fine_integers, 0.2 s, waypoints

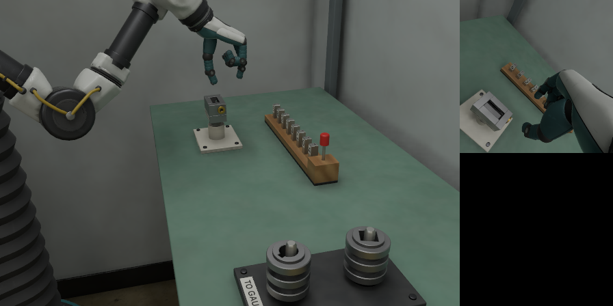R 564 -327 176, 3 0 -100, 98 -22 3, 30, tips 15 15 124, 16 77 125, 6 44 74, -10 40 66, -21 39 60. Base. Camera -2 -1071 452, 54 71 -45, 78 -62 -4
56405,-32700,17589,24324,19532,357,3038,1513,1499,12448,1550,7724,12536,593,4351,7406,-1010,4040,6635,-2113,3948,5981,0,0,0

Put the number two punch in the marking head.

58985,-33400,15989,24395,19418,382,1933,1513,2399,12448,1553,7229,12523,593,4351,7395,-1019,3964,6680,-2087,3945,5980,-35,17,13
